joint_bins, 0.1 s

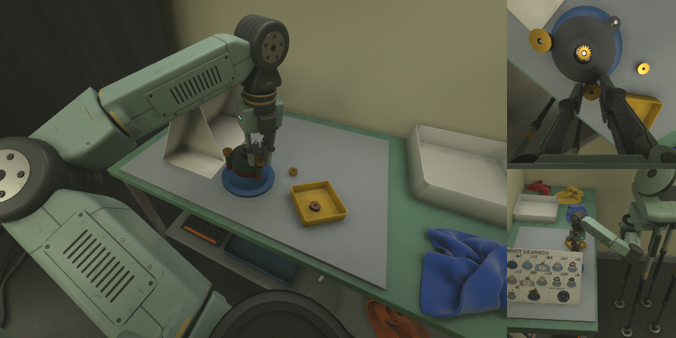R joints -81 108 64 115 62 104 -80, 589 128 130, 0 0 -100, 63 -78 0, 24. Torso joints 577. Base. Head 18 45. Camera 234 25 459, 67 22 -71, 31 -95 0

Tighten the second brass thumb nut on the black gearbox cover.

128 127 127 128 128 129 169 43 128 128 128 128 128 128
